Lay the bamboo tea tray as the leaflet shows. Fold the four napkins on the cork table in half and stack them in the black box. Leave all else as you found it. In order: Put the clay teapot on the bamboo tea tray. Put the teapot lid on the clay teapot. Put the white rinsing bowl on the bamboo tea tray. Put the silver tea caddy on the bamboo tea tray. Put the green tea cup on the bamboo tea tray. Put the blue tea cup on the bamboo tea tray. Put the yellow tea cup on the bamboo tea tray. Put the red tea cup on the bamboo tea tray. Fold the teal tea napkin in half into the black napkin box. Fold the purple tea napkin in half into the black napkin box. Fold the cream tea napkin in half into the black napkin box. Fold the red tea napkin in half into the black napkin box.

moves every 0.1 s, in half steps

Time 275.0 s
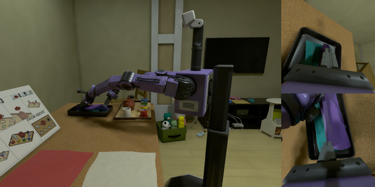C513 R428595536445582482510528596002e538541569 L380595542432563537510458590002e480537471

R496530446488500501500 L493530447480502494500
R497522453490500502500 L495522457484502496500
R497516467 L497516467489500499500
R500510478 L498510479
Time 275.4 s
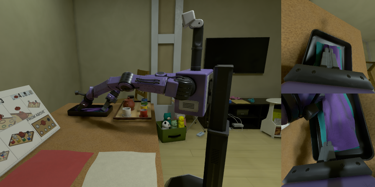C513 R427600528444580478510533594002e538545565 L379599534434568532510466594002e480537468

R501504489497500501500
hold
R501500498
hold
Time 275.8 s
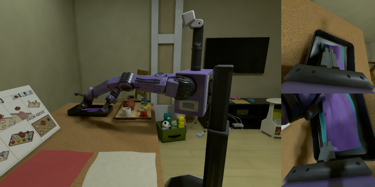C513 R427600527444580477510534594002e538545564 L379600533434568531510467594002e479537468

hold
L498498499497500501500
R501500498 L497496496497498501500
R502500496498498499500 L496496494495498502500
